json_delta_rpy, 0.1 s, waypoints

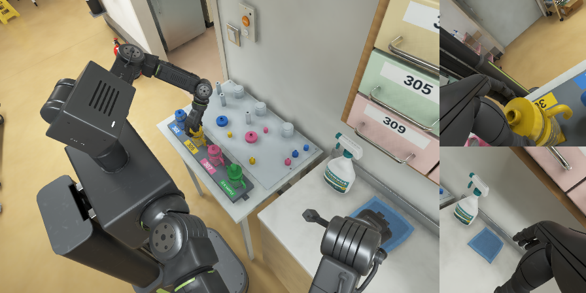R 375 -426 388, 0 0 -100, 100 0 0, 81, tips 13 -10 103, 18 89 104, 3 90 105, -11 90 102, -24 88 86. L 359 295 107, 1 -1 -100, 98 18 0, 51, tips 14 -2 105, 20 -66 105, 5 -65 105, -9 -36 47, -18 -35 43. Base. Camera 101 -452 1009, 26 54 -80, 79 -60 -15

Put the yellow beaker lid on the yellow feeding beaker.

{"right": {"position": {"x": 0.2, "y": 0.2, "z": 0.8}, "rotation": {"roll": 0.0, "pitch": -0.1, "yaw": 0.0}}, "left": {"position": {"x": 1.2, "y": 2.8, "z": 0.3}, "rotation": {"roll": 0.6, "pitch": 0.2, "yaw": -10.6}, "grip": 0.45, "thumb": {"thumb_x": -1.1, "thumb_y": -21.8, "thumb_z": -1.0}, "index": {"index_x": -1.1, "index_y": 10.7, "index_z": -1.6}, "middle": {"middle_x": 0.0, "middle_y": 10.5, "middle_z": -2.5}, "ring": {"ring_x": 0.7, "ring_y": 1.5, "ring_z": 0.4}, "little": {"little_x": 0.4, "little_y": 0.0, "little_z": -0.1}}, "base": {"forward": 0.2, "left": -0.4, "turn_left": 0.0}}
